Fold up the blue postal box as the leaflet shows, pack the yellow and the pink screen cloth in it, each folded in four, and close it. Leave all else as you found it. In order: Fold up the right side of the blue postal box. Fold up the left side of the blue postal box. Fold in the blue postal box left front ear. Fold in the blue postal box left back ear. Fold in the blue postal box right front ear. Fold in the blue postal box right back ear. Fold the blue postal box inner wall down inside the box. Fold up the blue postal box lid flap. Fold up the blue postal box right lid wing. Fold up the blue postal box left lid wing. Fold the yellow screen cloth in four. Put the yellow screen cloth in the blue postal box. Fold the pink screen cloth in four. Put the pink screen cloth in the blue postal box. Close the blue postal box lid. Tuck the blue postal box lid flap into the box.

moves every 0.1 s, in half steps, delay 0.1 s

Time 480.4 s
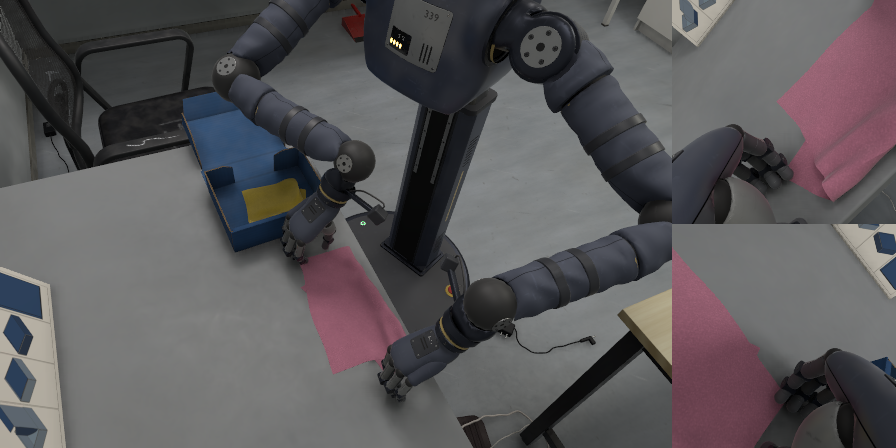C550 R502705400508599513416514447036t515521625i521572625m504572625r487573622l472575609e462651463 L544705337512599496597489521037t515479625i521428626m504428625r487427621l472426609e635639368

Li500499500
R500502500 L501498498
R500498500 L500492500
R500494500500500500500i500503501 L498482499
R499488502499500502500 L497476503501502503500
R499488502497500503500i500498500 L487478506502504505500i500501500
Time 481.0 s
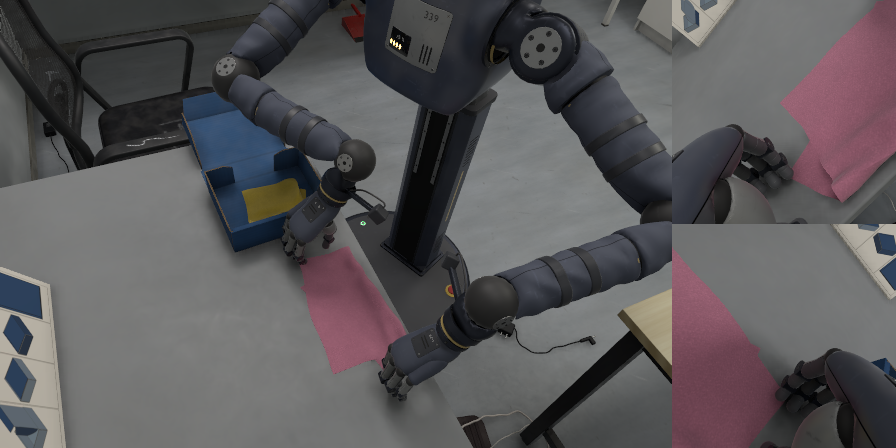C550 R502703400507599513416513447038t515521625i521576626m504572625r487573622l472575609e462650463 L544701337511599497597489520037t515479625i521427626m504428625r487427621l472426609e636638367

R503492499495502502500i500497499 L475486509502506505500
R503496497494502504500i500497499 L462492513503508508500
R504498495494502504500 L455494514503508508500
R505500493494502504500 L453496515501506507500
R505500493494500504500 L452498517501506507500
